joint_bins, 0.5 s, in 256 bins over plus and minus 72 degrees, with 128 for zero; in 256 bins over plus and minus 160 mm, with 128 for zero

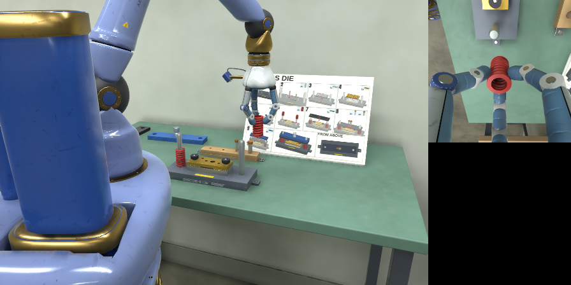R joints 56 19 -1 111 0 50 -7, 285 -350 199, 0 -1 -100, 64 -77 0, 25, tips 0 -21 146, 18 10 146, -16 10 146. Torso joints 583. Base. Camera -652 -258 469, 94 3 -34, 3 -100 -3

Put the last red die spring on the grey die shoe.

122 122 129 140 127 122 135 18 128 128 128 128 128 128 128 128 128 128 128 128 128
